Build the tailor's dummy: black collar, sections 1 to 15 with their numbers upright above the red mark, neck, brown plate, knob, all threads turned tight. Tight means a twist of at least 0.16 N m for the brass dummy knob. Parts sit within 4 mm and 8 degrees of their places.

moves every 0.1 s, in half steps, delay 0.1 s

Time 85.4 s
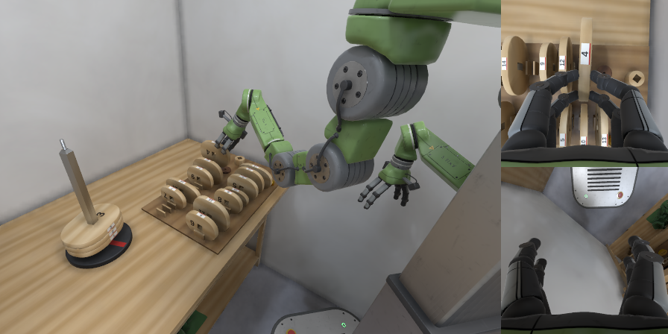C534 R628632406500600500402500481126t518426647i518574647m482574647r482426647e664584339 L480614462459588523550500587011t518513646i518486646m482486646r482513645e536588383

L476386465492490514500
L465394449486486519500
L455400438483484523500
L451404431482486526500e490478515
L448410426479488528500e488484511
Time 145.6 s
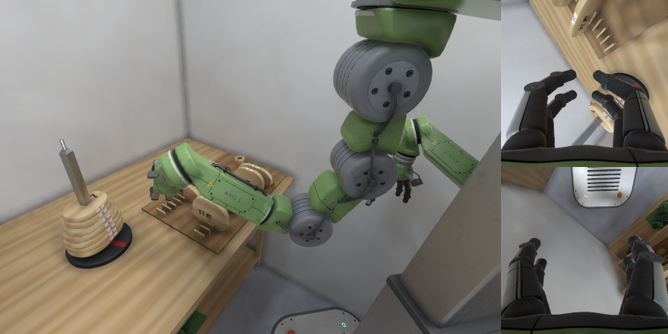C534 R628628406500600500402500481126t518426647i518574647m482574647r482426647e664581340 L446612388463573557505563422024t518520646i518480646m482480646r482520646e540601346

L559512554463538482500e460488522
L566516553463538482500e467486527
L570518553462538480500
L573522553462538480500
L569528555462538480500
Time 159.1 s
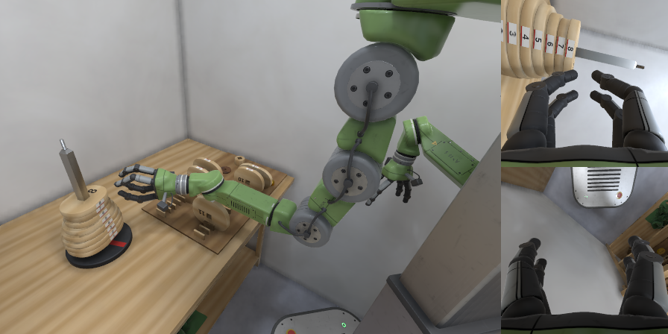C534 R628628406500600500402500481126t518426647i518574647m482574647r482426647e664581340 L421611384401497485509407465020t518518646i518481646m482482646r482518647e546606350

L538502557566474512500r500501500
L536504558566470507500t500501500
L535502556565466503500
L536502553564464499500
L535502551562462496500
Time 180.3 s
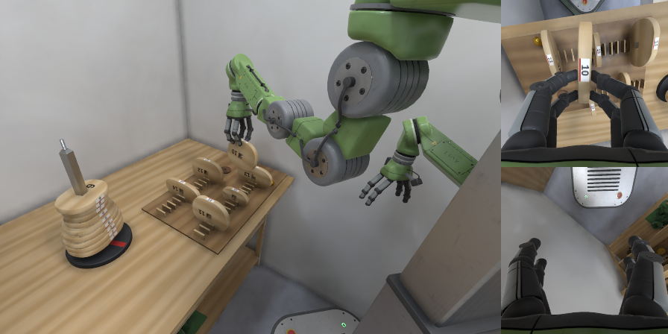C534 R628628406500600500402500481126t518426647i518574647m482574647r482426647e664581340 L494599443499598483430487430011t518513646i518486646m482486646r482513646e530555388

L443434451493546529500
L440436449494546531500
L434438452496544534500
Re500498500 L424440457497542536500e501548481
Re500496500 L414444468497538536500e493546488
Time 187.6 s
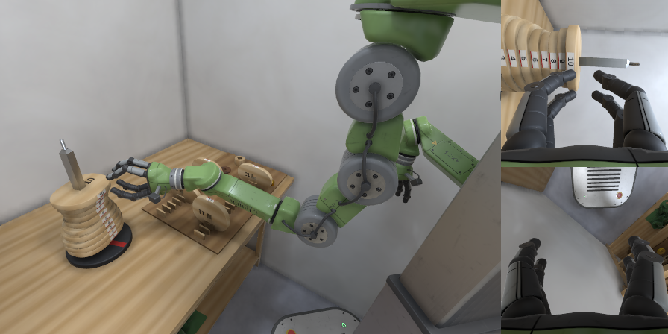C534 R628628406500600500402500481126t518426647i518574647m482574647r482426647e664580340 L419604375401508491492400497025t519521647i518479647m482479647r482520646e550604347

L550492520514480467500
L552502524517476461500
L552510524520472457500
L552514524521472454500
L550516525521472454500
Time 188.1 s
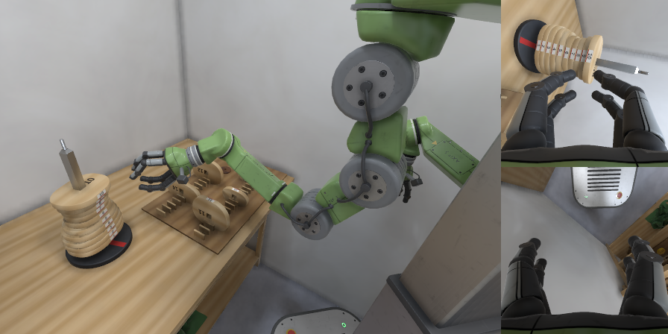C534 R628628406500600500402500481126t518426647i518574647m482574647r482426647e664580339 L433606381414544475461411476025t519521647i518479647m482479647r482520646e545600351

L550516525521472454500
L551518522521470454500
L551518522521470454500e456476540
L551520522521472454500e454476537
L548522521521472454500
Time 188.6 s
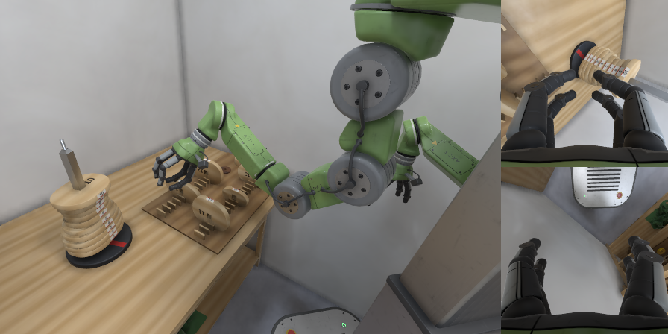C534 R628628406500600500402500481126t518426647i518574647m482574647r482426647e664580339 L448612388447579469440439448025t519521647i518479647m482479647r482520646e535594361

L547526520521470454500
L547528520521470454500
L549528519521472454500
L549530519521472454500
L547530515520472457500
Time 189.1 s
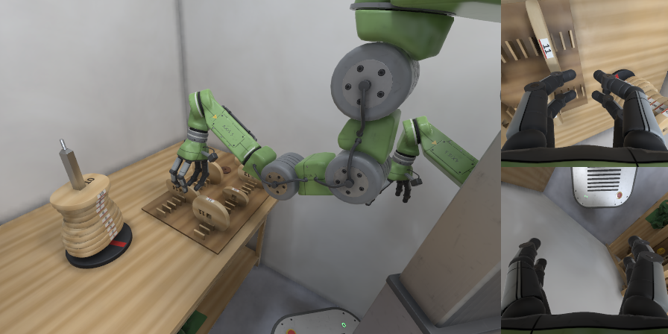C534 R628628406500600500402500481126t518426647i518574647m482574647r482426647e664580339 L464622394495598479440480422025t519521647i518479647m482479647r482520646e528582364

L544528514517474461500
L536522512515478469500
L523516508511486478500
L514508504505492488500
L506502499503496496500
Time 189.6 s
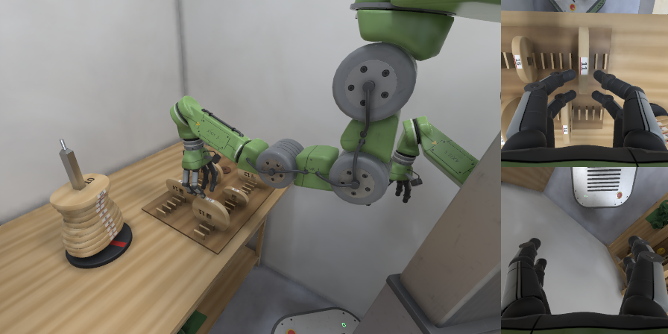C534 R628628406500600500402500481126t518426647i518574647m482574647r482426647e664580339 L471626397518598489449500414025t519521647i518479647m482479647r482520646e524575363

L502498499
hold
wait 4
L501500497
hold
hold
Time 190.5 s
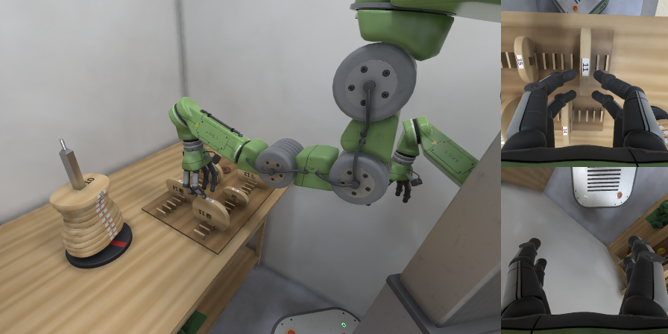C534 R628628406500600500402500481126t518426647i518574647m482574647r482426647e664580339 L471627397518598490450500413025t519521647i518479647m482479647r482520646e524575363

Le500464500
hold
L502500499
L502504499
L500508500
L500518500e500504500
L502526499500502500500e502504499
L502530499e502506499
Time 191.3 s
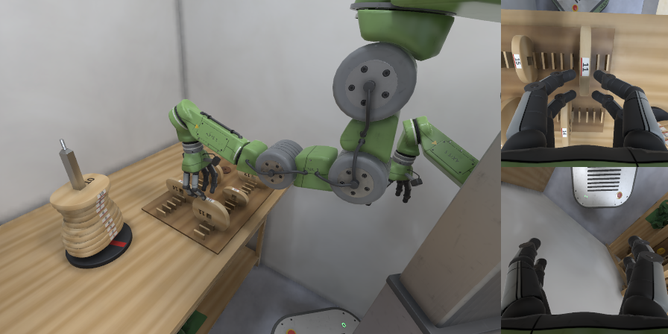C534 R628628406500600500402500481126t518426647i518574647m482574647r482426647e664580339 L471630397518598490450500414025t519521647i518479647m482479647r482520646e524576363

L502530499
L502524499
L502514499
hold
L502500499
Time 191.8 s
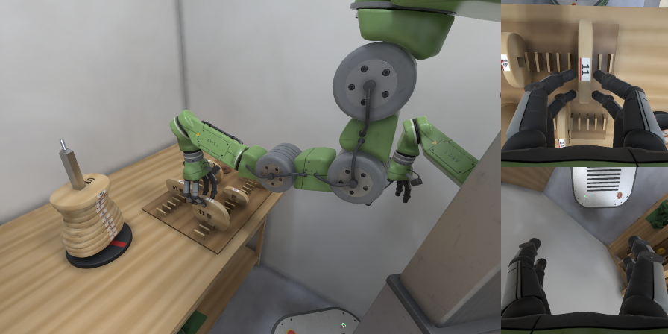C534 R628628406500600500402500481126t518426647i518574647m482574647r482426647e664580339 L471636397518598490449500414025t519521647i518479647m482479647r482520646e525579363

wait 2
Lt500496500i500503500m500503500r500498500
Lt500494500i500505500m500505500r500496500
Lt500494499i500505500m500505500r500496500
Lt500494500i500505500m500505500r500496500
Lt500499500i500501500m500505500r500496500
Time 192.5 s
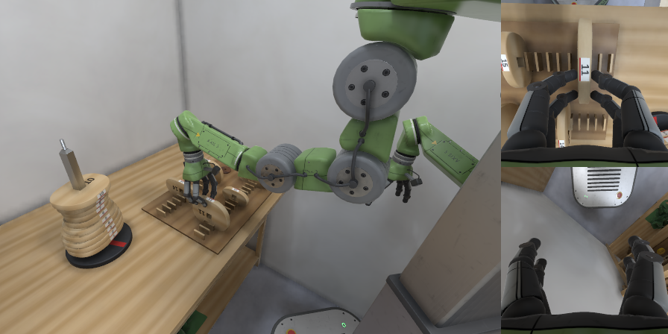C534 R628628406500600500402500481126t518426647i518574647m482574647r482426647e664580339 L471636397518598490449500414015t519515647i518483647m482484647r482517646e525579363

Lm500501500r500495500
Lt500493497i500510496m500509496r500492497
Lt500481491i500525488m500523488r500478489
Lt500473486i500537479m500536479r500466480
L502498499t500472484i500538476m500538476r500464477
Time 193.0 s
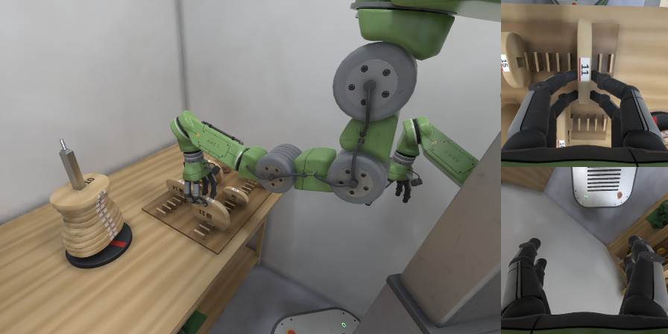C534 R628628406500600500402500481126t518426647i518574647m482574647r482426647e664580339 L471636397518598490449500414012t519513646i518485646m482486646r482514646e525579363

Li500538477m500537477r500465478
L502492499
L502482499t500473485
L502462499498498501500r500465479
L499440498498500501500
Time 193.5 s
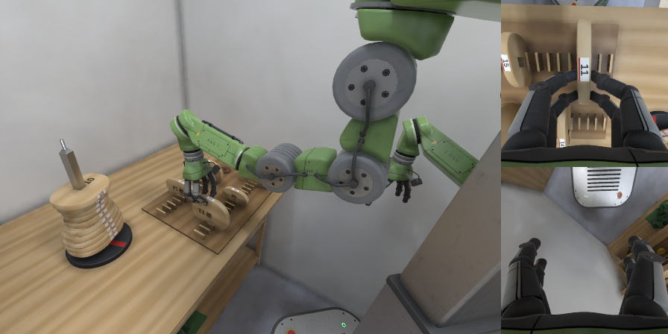C534 R627628406500600500402500481126t518426647i518574647m482574647r482426647e664580339 L471634397518598490449500414011t519513646i518485646m482486646r482513645e525576363

L493418499499506503500
L485404502497512506500
L471396505495522512500
L458394507494532517500
L444396510494540522500e480454522
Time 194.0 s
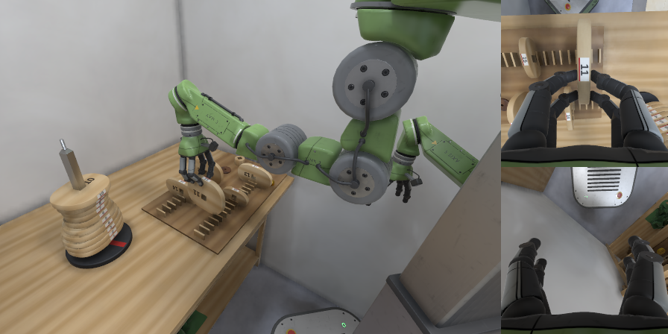C534 R628628406500600500402500481126t518426647i518574647m482574647r482426647e664580339 L464607398507599484437492423011t519513646i518485646m482486646r482513645e522562366

Re498504501 L435400511494544526500e480466525
Re498504501 L432404513493544529500e479482523
L429406512494544531500e479488521
Re500500500 L424408512497542531500e477490517
Re500496500 L419416510499542535500e475498514
